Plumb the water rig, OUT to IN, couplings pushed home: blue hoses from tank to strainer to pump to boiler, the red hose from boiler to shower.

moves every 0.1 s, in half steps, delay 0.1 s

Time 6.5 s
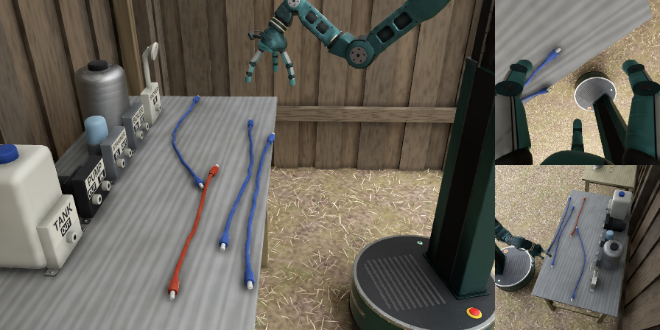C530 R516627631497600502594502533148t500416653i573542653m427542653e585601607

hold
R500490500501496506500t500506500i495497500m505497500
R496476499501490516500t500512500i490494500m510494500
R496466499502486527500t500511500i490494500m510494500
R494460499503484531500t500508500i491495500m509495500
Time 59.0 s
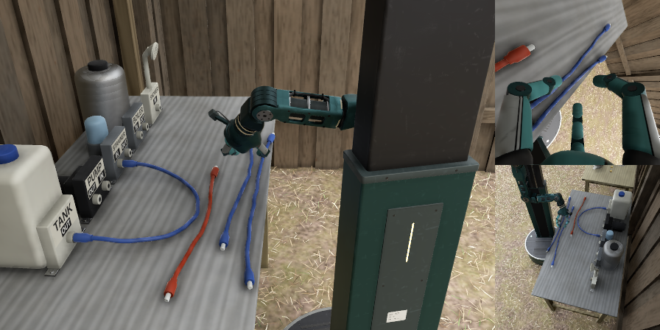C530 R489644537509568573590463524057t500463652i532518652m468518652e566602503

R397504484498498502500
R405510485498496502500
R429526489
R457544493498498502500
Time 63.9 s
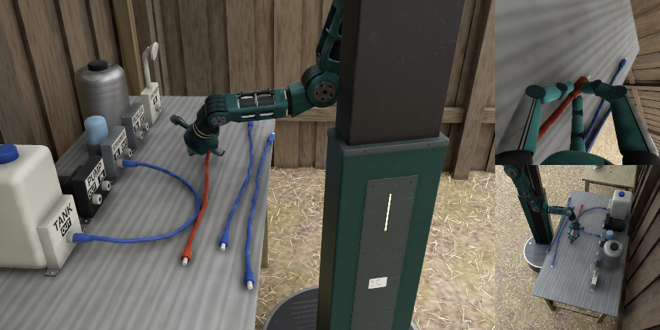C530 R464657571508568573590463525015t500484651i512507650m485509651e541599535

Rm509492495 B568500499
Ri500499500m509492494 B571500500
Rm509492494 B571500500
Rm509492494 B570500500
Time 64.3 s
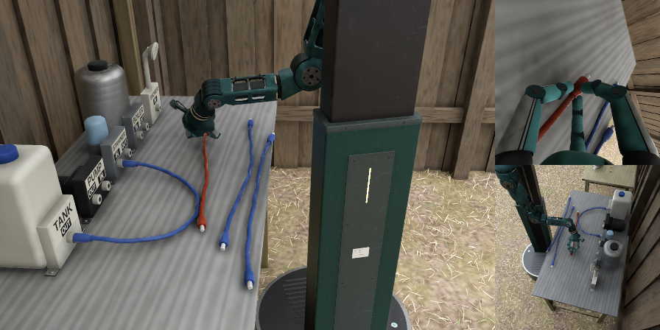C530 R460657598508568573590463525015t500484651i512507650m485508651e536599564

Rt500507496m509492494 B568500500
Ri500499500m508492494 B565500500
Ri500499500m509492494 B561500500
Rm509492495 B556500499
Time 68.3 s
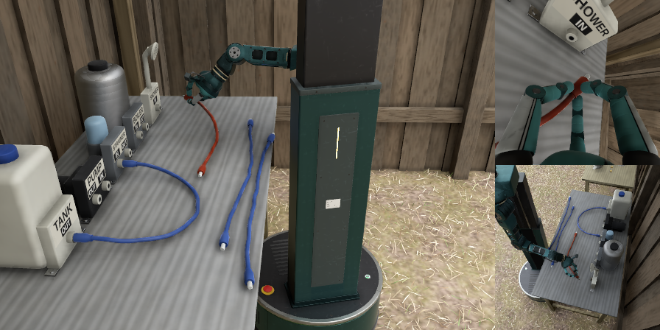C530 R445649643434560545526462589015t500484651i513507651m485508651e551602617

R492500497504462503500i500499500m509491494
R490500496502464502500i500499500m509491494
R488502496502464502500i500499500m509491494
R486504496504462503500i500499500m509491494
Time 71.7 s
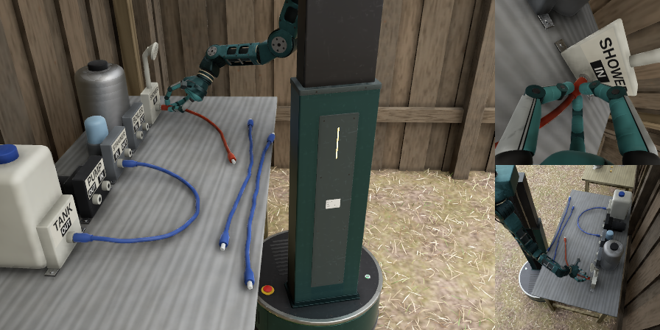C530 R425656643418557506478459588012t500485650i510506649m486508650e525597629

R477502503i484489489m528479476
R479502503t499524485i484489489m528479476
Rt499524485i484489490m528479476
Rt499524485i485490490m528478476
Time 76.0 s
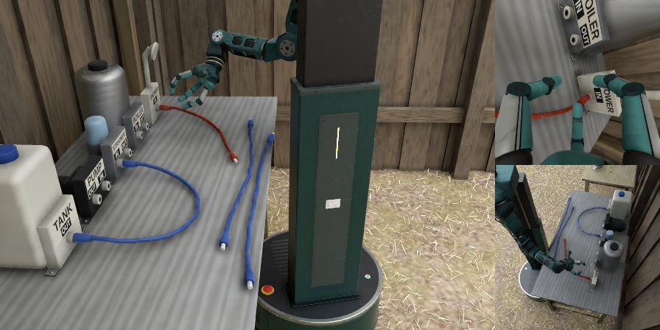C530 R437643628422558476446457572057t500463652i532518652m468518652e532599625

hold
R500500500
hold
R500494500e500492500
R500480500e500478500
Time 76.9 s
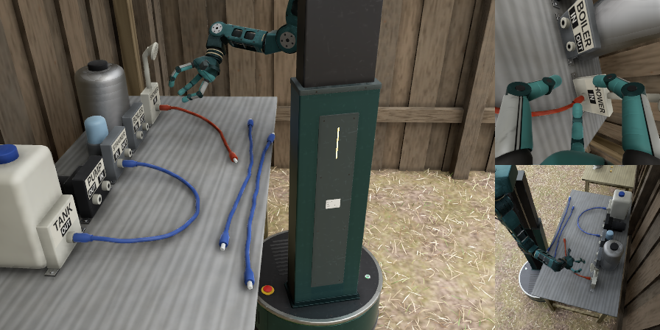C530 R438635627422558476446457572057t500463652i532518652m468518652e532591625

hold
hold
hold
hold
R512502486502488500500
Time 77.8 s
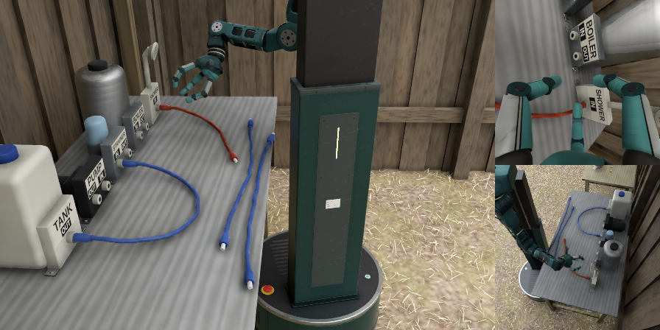C530 R443636620427558463434456561057t500463652i532518652m468518652e533591624

R535508447501462504500
R537508445501462504500
R537508445501464506500
R537508445501464508500
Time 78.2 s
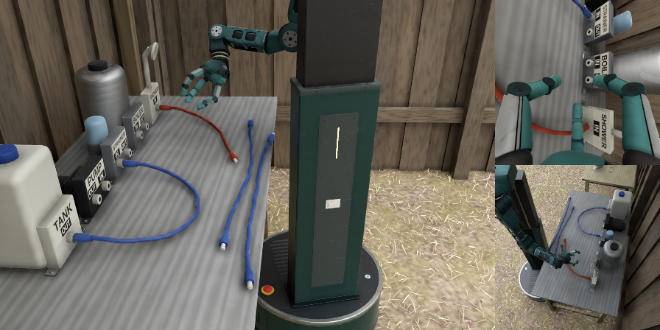C530 R452638607439556444421452538057t500463652i532518652m468518652e534592623

R537508443501464508500
R536508441499464508500
R535508443500464510500
R535508443500464510500
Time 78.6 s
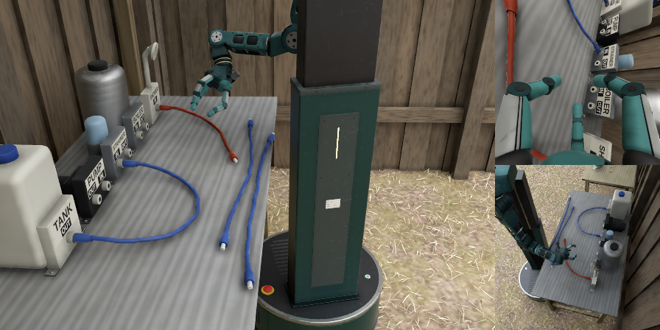C530 R459640595451553431417448519057t500463652i532518652m468518652e536592621

R536508441502464510500
R536510441502466510500
R535508443502466510500
R535506445504464511500
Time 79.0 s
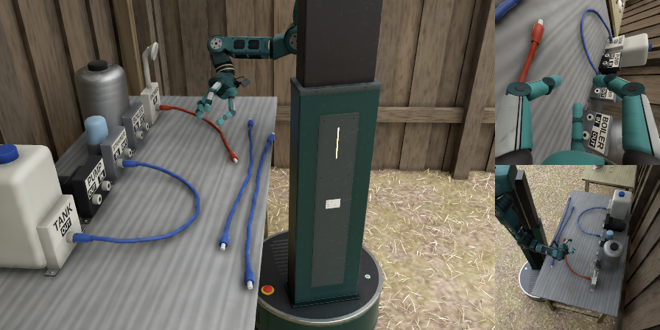C530 R468642581468551420420440493057t500463652i532518652m468518652e537592618

R535506445507464509500
R535508447509466507500
R534508451510466504500
R531512456512466500500
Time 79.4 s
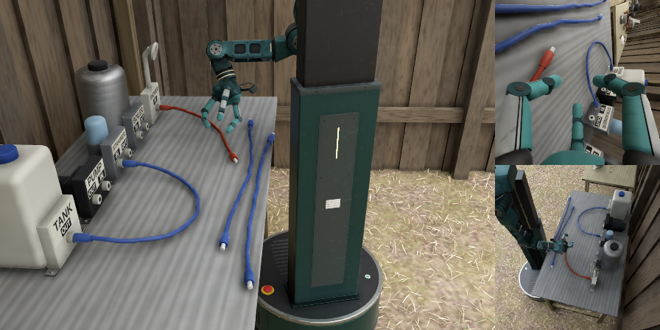C530 R475643571484554417427437473057t500463652i532518652m468518652e536592616

R530518462513466496500
R524534475516472488500
R516546490517478482500
R508546501517486480500
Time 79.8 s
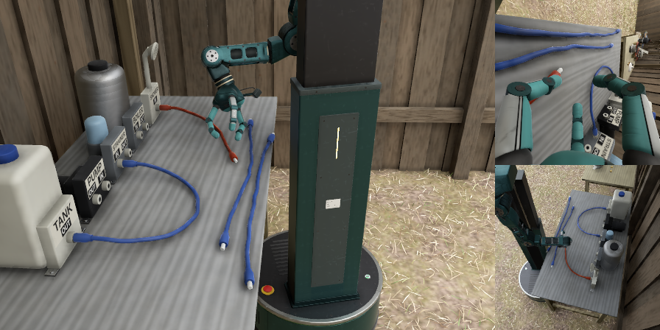C530 R482649564506562422433445451057t500463652i532518652m468518652e528590612

R503536509517490480500
R501520506
hold
hold
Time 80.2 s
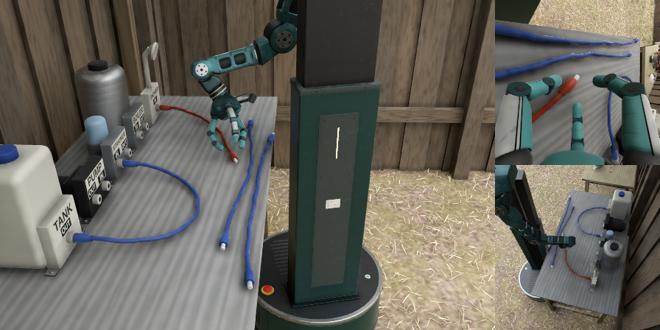C530 R483656565518568429431457442057t500463652i532518652m468518652e521588610

hold
R502500500500500498500
R500500500
hold
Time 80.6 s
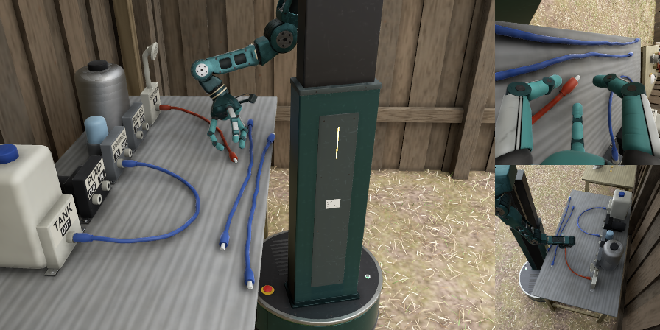C530 R483656565518568429431457442057t500463652i532518652m468518652e521588610

hold
R498518500503502496500t500502500i498499500m502499500
R494534499504502490500t500508500i494496500m506496500
R494542499504502490500t500511500i491495500m509495500
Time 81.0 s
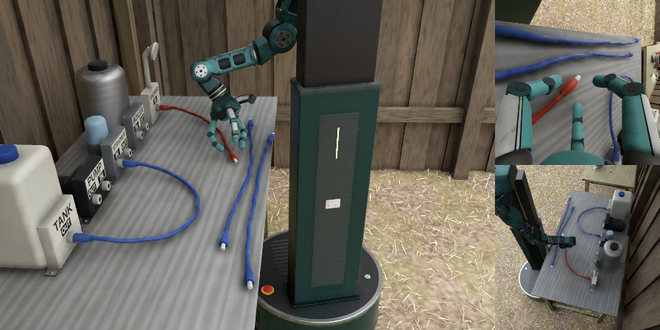C530 R483658565519568429429460442055t500464652i531518652m469518652e517586609

R496540499503500494500t500511500i491495500m509495500
R498526500t500511500i490494500m510494500
R500518502t500509501i490494500m508495501
Rt500508502i490494501m507496502
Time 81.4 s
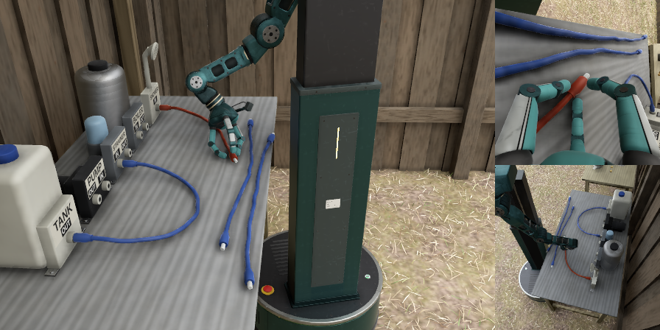C530 R482663565522568430428463441024t500482651i520511652m482510651e511583608

Rt500497502i498499500m498501501
Rt500499499i497498497m503498498
Rt500504496i491495493m508495494
Rt500507496i488493492m512493493
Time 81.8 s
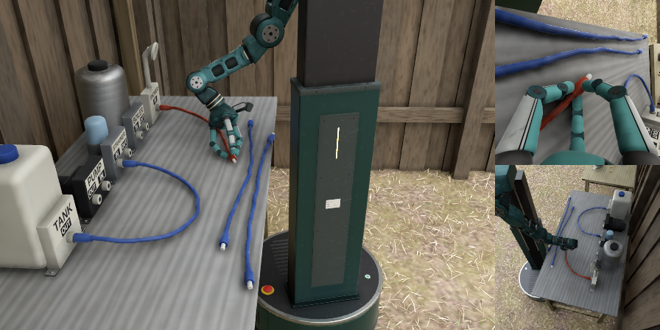C530 R482664565522568430428462442017t500485651i515509652m484509651e511583608

Rm511494494
Rt500506497
R504508501
R504498499
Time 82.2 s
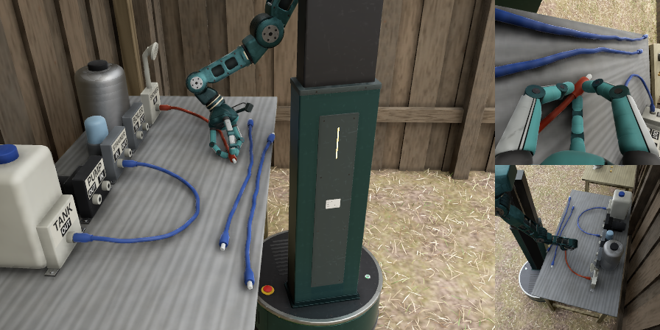C530 R482664565522567429428462442016t500485650i515509650m485509650e511583608

R504486499
R502470498i491495496
R502460500t500505498i497498499m509495496
R502470500t500504498i502501501m507496497
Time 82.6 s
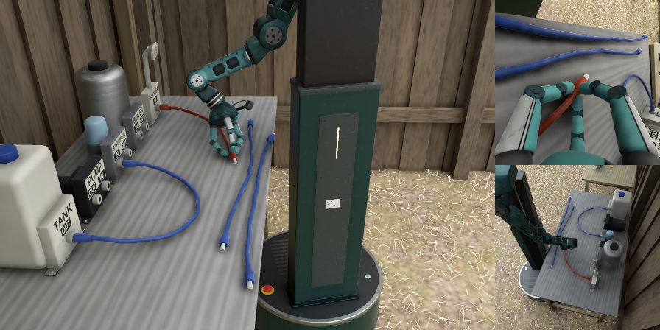C530 R482660565522568430428463441013t500485650i510506649m485509650e516586609

Rt500505498i501500501m507495497
Rt500506497i499499500m509494495
Rt500507496i497498498m510493494
Rt500508496i496497498m511492494
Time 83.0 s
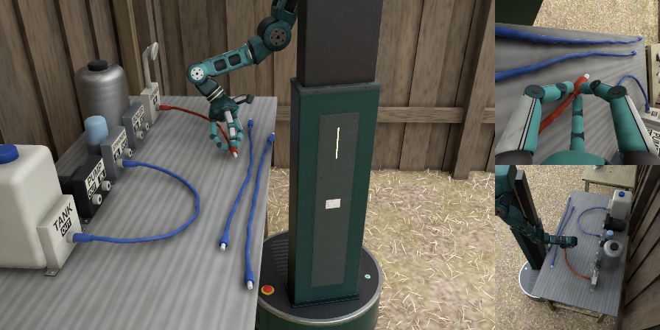C530 R482657565522568430428463441014t500484650i511507649m485509651e516586609

Rm510492494
R496490497495502503500i497498499m510492494
R489474492486506510500m510491494
R483466495480514513500m510491494
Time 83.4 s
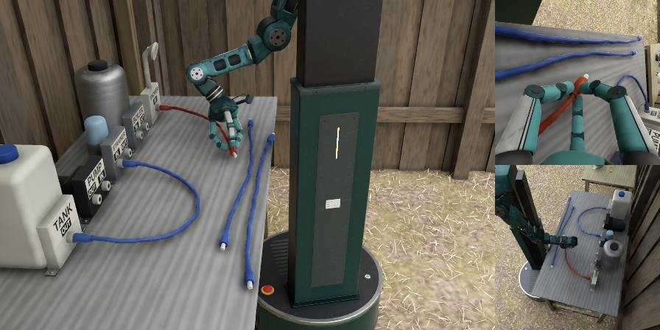C530 R481656564520567428428460443013t500485650i511506649m485509650e518587610

R475468502480524513500t500505498i502501501m505493496
R472476512482532509500m505493496
R471486518485536504500m505493496
R470496522488536500500m505492496
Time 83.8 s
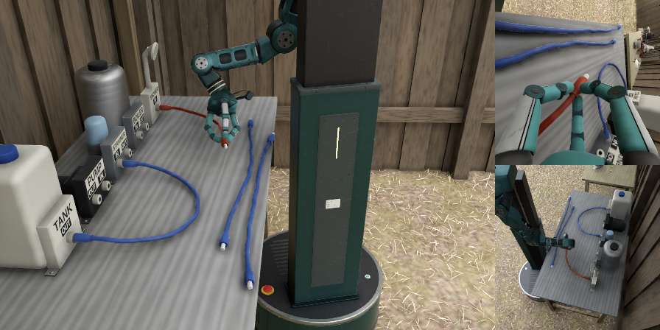C530 R476649565500557418423448464015t500484651i512507650m485509650e526590614

R472500522490538498500m505492496
R472500524492538499500i501500501m505492496
R474500526492538497500i501500501m505492496
R474500526495538495500i501500501m505492496
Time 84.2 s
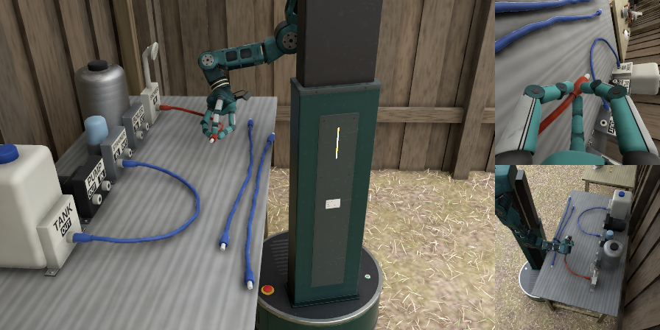C530 R469649570478552417416447490015t500484651i513507650m485509650e531591617

R476500527495540495500i501499500m505492496
R474500526497540495500i501499500m505492496
R475500529497538495500t499506497i501499500m505492496
R473498528497538495500i501499500m505492496
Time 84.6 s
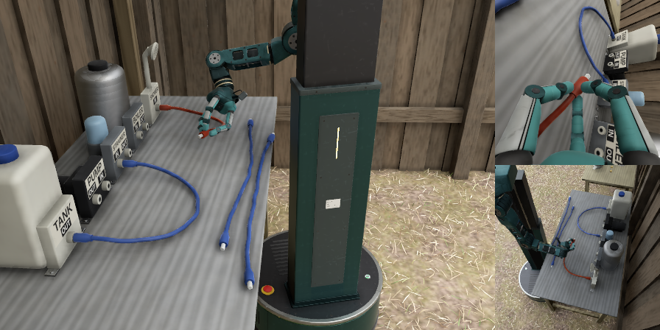C530 R462649576456550425415450516015t500484651i513508651m485509650e536592618

R476500527497538493500i501499500m505492496
R476500527499538494500i501499500m505492496
R475500529499538494500i501499500m505492496
R475498529499540496500t499506497i501499500m505492496
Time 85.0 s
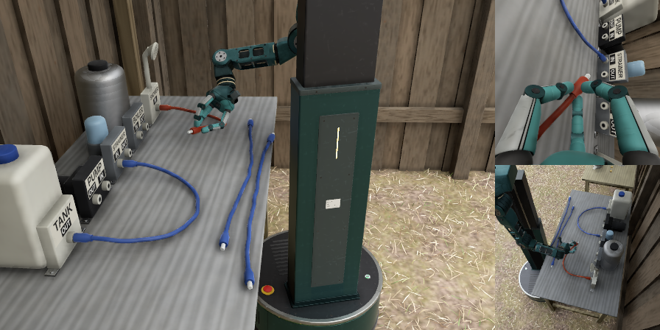C530 R457649582440552439421455540015t500484650i513508650m485509650e541593618

R474498526501540496500t499506497i501499500m506492496
R476498527501538496500t499506497i501499500m506492496
R474498526501538496500t499506497i501499500m506492496
R474500526500540498500t499506497i501499500m506492496
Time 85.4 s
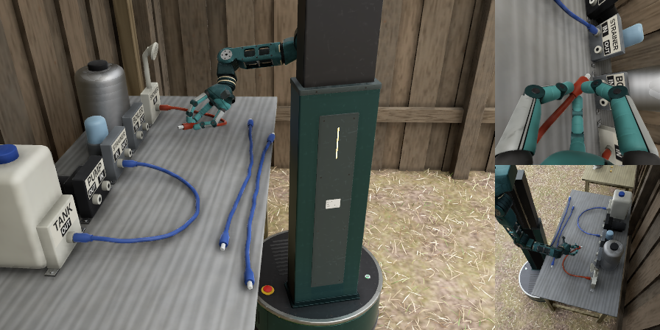C530 R450648590425554462436457564015t500485650i514508650m485509650e545593617

R474500524500540498500t499506497i500499500m506492496
R474500526498538498500t499506497i500499500m506492496
R472500526500538500500t499506497i500499500m506492496
R468502525500538500500t499506497i501499500m506492496
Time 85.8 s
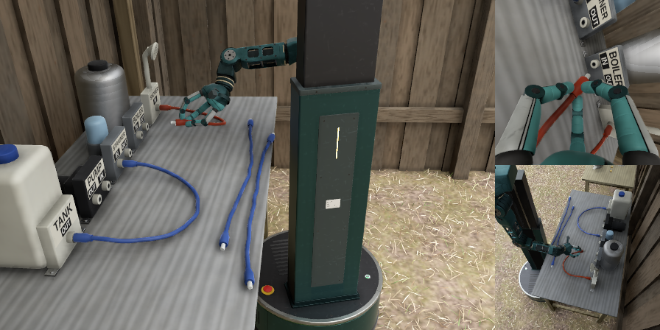C530 R443648596418555485457458580015t500485650i514508650m485509650e547593617

R464506525500538500500t499506497i501499500m506492496
R458514524500536500500t499506497i501499500m506492496
R454524519500528500500t499507497i500498501m506491496
R455528513500516500500t499508496i499498500m508490495
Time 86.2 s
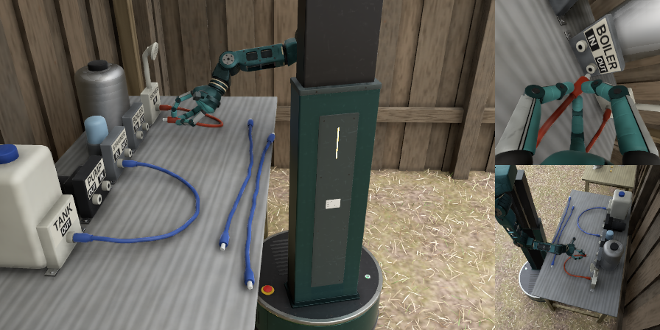C530 R436651601417555504477458588016t500485650i514508650m485509650e542593616

R462530508t499509496i497497499m509489494
R475522504t499509495i497496498m510489493
R490510502500500498500t499509495i497497498m509489493
Rt499508496i500498499m507490494
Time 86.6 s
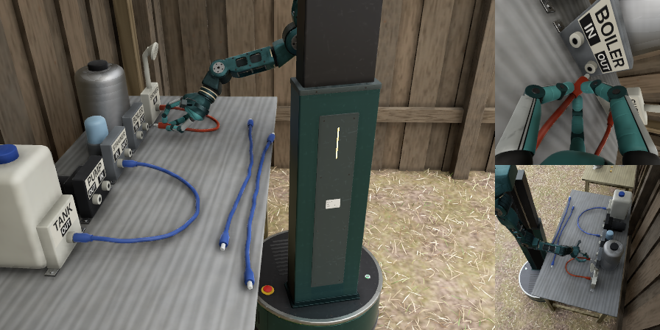C530 R429656603417555508481458589014t500485650i513507651m485509650e534592616

Rt499506497i502499500m505492496
Rt499506497i501499500m505492496
Rt499506497i501499500m506492496
Rt499506497i501499500m506492496
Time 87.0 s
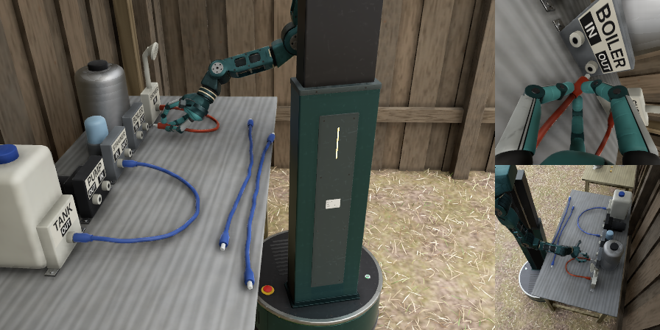C530 R429656603417556508480458589015t500485650i513508650m485509650e534592616

Rt499506497i501499500m506492496
Rt499506497i501499500m506492496
R494502499t499506497i501499500m506492496
R484504500t499506497i500499500m506492496
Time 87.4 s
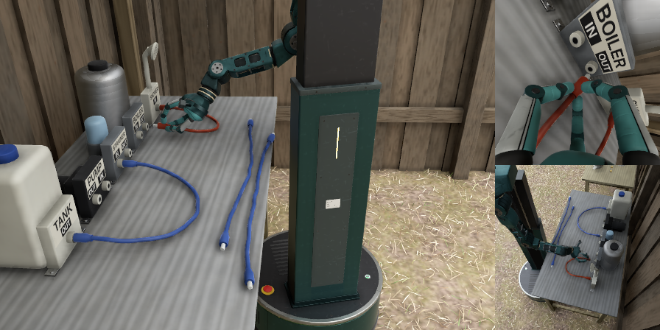C530 R429656603417556508480458589015t500485650i514508650m485509650e534592616

R478504499500502498500t499506497i500499500m506492496
R478504501t499506497i500499500m506492496
R478502501t499506497i501499500m506492496
R480502501498500500500t499506497i501499500m506492496
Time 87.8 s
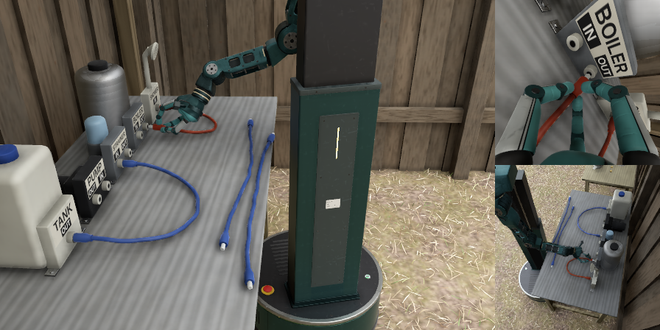C530 R424657602418556509481458589015t500485650i514508650m485509650e528590616

R486500502t499506497i501499500m506492496
Rt499506497i500499500m506492496
Rt499507497i499498500m507491495
Rt499508496i497497499m509490494
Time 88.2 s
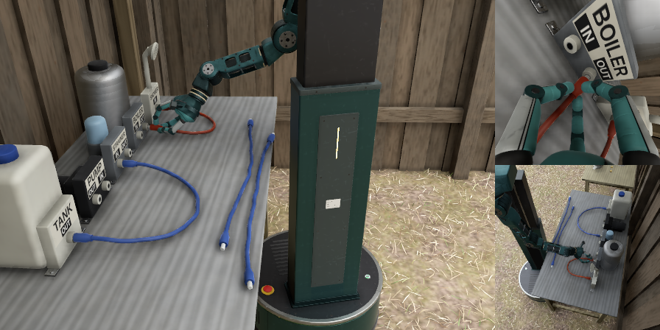C530 R422657603418557508481459589015t500485650i514508651m485509650e526590616

Rt499509495i496496498m510489493
R494498501t499515492i487491493m517484488
R488494500t499521487i479486485m525480480
R484494501t499521487i479486485m525480480
R477498503t499521487i480487486m525480480
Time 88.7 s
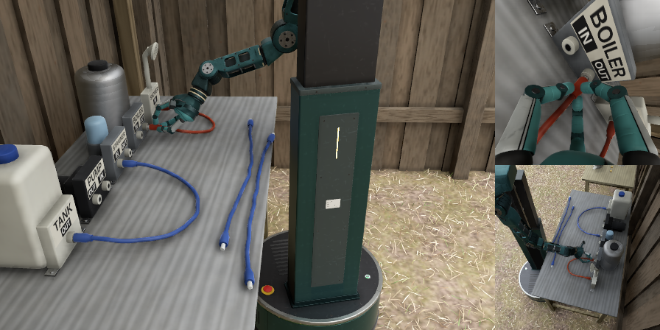C530 R421656603418556508481459589012t500485649i511506649m486508650e525589616

R477502503t499521487i482488488m525480479
R475502502t499522487i483488489m525480479
R477502503t499522487i483488489m525480479
Rt500519489i477487483m526485482
